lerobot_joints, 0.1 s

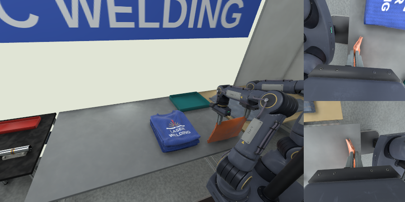R joints -49 15 -48 104 -9 77 -84, 368 -221 1009, -17 0 -99, -99 0 17, 4. L joints -77 45 -65 94 23 81 -80, 369 16 1008, -17 0 -99, 99 1 -17, 4. Torso joints 471. Base. Camera -155 674 1614, 80 -28 -54, -31 -95 3
{"right_j1.pos": -48.9, "right_j2.pos": 15.3, "right_j3.pos": -47.6, "right_j4.pos": 103.5, "right_j5.pos": -8.7, "right_j6.pos": 76.8, "right_j7.pos": -84.3, "right_grip.pos": 4, "left_j1.pos": -76.8, "left_j2.pos": 44.6, "left_j3.pos": -64.6, "left_j4.pos": 94.1, "left_j5.pos": 23.2, "left_j6.pos": 81.3, "left_j7.pos": -80.3, "left_grip.pos": 4, "t1.pos": 470.5, "forward.pos": 0.0, "left.pos": 0.0, "turn_left.pos": 0.0}

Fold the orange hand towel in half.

{"right_j1.pos": -47.7, "right_j2.pos": 16.7, "right_j3.pos": -47.3, "right_j4.pos": 102.9, "right_j5.pos": -7.7, "right_j6.pos": 76.5, "right_j7.pos": -85.5, "right_grip.pos": 4, "left_j1.pos": -75.5, "left_j2.pos": 45.3, "left_j3.pos": -63.9, "left_j4.pos": 93.5, "left_j5.pos": 23.5, "left_j6.pos": 81.4, "left_j7.pos": -80.7, "left_grip.pos": 0, "t1.pos": 470.5, "forward.pos": 0.0, "left.pos": -0.2, "turn_left.pos": 0.0}
